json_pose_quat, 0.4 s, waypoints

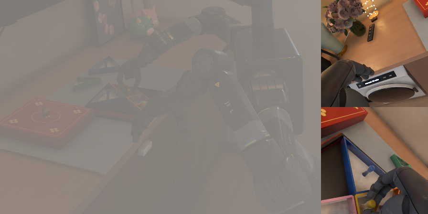R 479 -305 66, 1 -3 -100, 99 -14 2, 16, tips 16 32 125, 24 64 125, 6 63 126, -10 41 57, -22 42 51. L 325 377 242, 0 0 -100, -100 0 0, 96, tips 15 12 123, 21 -106 124, 4 -106 125, -13 -107 122, -28 -104 102. Base. Camera 281 1496 837, 4 -91 -42, -100 -6 4
{"right": {"position": [0.479, -0.305, 0.066], "rotation": [0.015, 0.756, 0.654, -0.005], "gripper": 0.016, "thumb": [0.016, 0.032, 0.125], "index": [0.024, 0.064, 0.125], "middle": [0.006, 0.063, 0.126], "ring": [-0.010, 0.041, 0.057], "little": [-0.022, 0.042, 0.051]}, "left": {"position": [0.325, 0.377, 0.242], "rotation": [0.001, 0.707, -0.707, 0.000], "gripper": 0.096, "thumb": [0.015, 0.012, 0.123], "index": [0.021, -0.106, 0.124], "middle": [0.004, -0.106, 0.125], "ring": [-0.013, -0.107, 0.122], "little": [-0.028, -0.104, 0.102]}, "base": [0.000, 0.000, 0.000]}

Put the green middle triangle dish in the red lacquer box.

{"right": {"position": [0.484, -0.310, 0.087], "rotation": [0.015, 0.757, 0.653, -0.005], "gripper": 0.027, "thumb": [0.015, 0.026, 0.125], "index": [0.024, 0.067, 0.126], "middle": [0.006, 0.068, 0.126], "ring": [-0.010, 0.041, 0.062], "little": [-0.021, 0.039, 0.058]}, "left": {"rotation": [0.000, 0.707, -0.707, 0.000]}}
